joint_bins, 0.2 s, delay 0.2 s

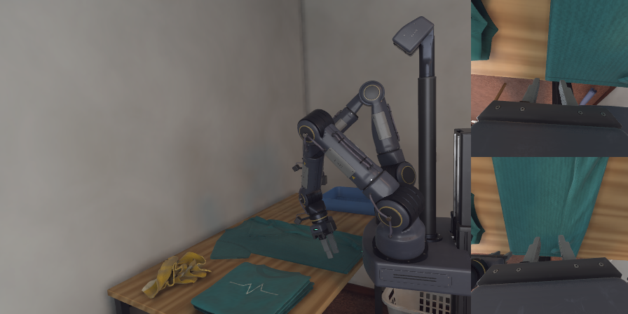R joints -45 21 -42 119 -7 48 16, 373 -185 958, -1 1 -100, -12 -99 -1, 36. L joints -26 51 5 114 -20 46 37, 284 28 831, -33 8 -94, -24 -97 0, 40. Torso joints 515. Base. Camera 88 1336 1404, 38 -91 -15, -92 -38 -8

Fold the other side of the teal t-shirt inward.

128 128 129 120 126 132 126 83 128 128 128 128 128 128 128 93 128 128 128 128
